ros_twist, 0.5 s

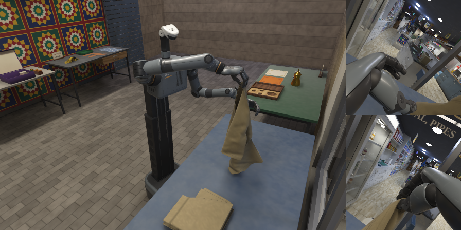R 667 20 622, 39 34 -86, 78 36 50, 0, tips 16 40 124, 24 54 126, 6 51 127, -13 48 120. L 579 297 320, 56 -79 -26, -81 -58 0, 62, tips 17 -7 124, 27 -86 125, 6 -86 125, -16 -86 121. Base. Camera 1268 -963 1071, -67 55 -49, 65 76 -5

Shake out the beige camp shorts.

right_twist: {linear: {x: 0.000, y: 0.000, z: 0.000}, angular: {x: 0.00, y: 0.00, z: 0.00}}
right_gripper: {position: 0.000}
right_thumb: {thumb_x: 0.000, thumb_y: 0.000, thumb_z: 0.000}
right_index: {index_x: 0.000, index_y: 0.000, index_z: 0.000}
right_middle: {middle_x: 0.000, middle_y: 0.000, middle_z: 0.000}
right_ring: {ring_x: 0.000, ring_y: 0.000, ring_z: 0.000}
left_twist: {linear: {x: 0.000, y: 0.000, z: 0.000}, angular: {x: 0.00, y: 0.00, z: 0.00}}
left_gripper: {position: 0.063}
left_thumb: {thumb_x: 0.000, thumb_y: 0.000, thumb_z: 0.000}
left_index: {index_x: 0.000, index_y: 0.000, index_z: 0.000}
left_middle: {middle_x: 0.000, middle_y: 0.000, middle_z: 0.000}
left_ring: {ring_x: 0.000, ring_y: 0.000, ring_z: 0.000}
cmd_vel: {linear: {x: 0.000, y: 0.000}, angular: {z: 0.000}}
